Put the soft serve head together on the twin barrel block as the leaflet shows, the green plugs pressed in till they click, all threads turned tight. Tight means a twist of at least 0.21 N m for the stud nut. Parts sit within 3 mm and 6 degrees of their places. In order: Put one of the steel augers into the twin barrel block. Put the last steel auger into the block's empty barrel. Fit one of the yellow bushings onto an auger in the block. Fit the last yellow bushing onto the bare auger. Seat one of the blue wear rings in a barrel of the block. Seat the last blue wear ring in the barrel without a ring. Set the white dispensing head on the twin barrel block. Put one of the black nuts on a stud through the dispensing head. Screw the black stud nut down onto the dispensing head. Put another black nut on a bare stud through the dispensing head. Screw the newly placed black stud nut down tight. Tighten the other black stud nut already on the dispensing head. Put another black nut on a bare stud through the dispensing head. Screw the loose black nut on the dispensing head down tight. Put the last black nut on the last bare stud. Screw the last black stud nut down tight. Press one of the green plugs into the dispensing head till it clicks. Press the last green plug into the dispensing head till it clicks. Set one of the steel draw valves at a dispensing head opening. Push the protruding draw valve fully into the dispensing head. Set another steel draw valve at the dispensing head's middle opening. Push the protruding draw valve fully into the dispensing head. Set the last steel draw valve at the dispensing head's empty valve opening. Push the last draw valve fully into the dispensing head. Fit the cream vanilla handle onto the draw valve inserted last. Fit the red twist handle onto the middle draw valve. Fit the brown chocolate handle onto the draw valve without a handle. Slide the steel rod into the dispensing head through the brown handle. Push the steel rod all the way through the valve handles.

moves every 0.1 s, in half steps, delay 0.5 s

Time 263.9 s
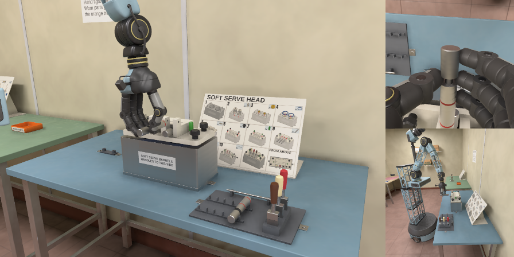C516 R460564485509600495414510549013t500480675i530518678m500517678r470518678e410392465

hold
hold
R514500523
R526500545502502501500
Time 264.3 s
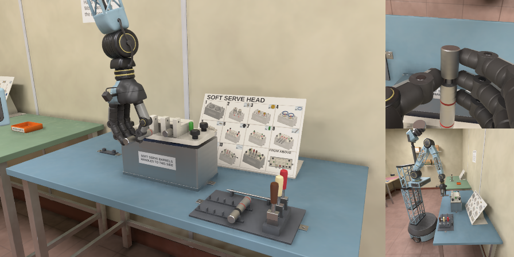C516 R452574490508600495414509549013t500480675i530518678m500517678r470518678e411397473

R530500554
R527498548t500522490i500488496m500488495
R522496537
R519498531501500498500
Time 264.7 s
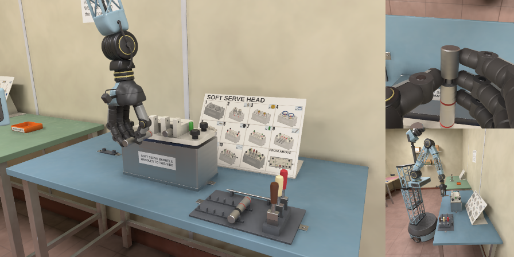C516 R452574491508600496413509549013t500480675i530518678m500517678r470518678e412397473

R516498527
R515498526
R515498526
R512500522
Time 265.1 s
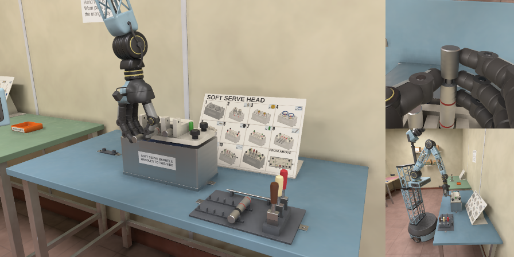C516 R458574501507600496414508550013t500480675i530518678m500517678r470518678e414400477

R508500514
hold
hold
hold
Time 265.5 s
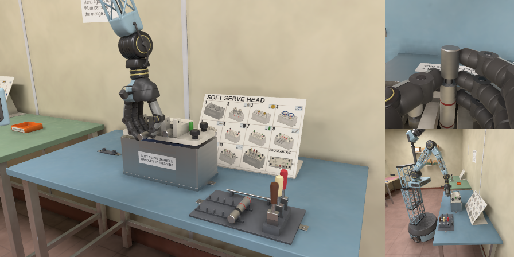C516 R461574507507600496414508550013t500480675i530518678m500517678r470518678e414402479

Rt500511496i500494498m500494498r500493498
R500500500500502500500t500499500i500499500m500499500r500499500
Ri500501500m500501500r500501500
hold
Rt500500499i500501500m500501500r500501500
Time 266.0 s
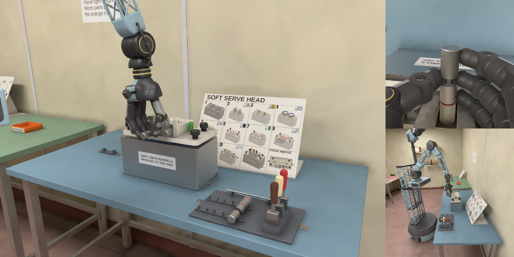C516 R462574509507600496414508550013t500480675i530518678m500517678r470518678e415402480

R498498496i500501500m500501500r500501500
R488498478t500496500i500505500m500505500r500505500e490492496
R477500457t500495501i500506500m500507500r500506500
R470502446500498500500r500504500
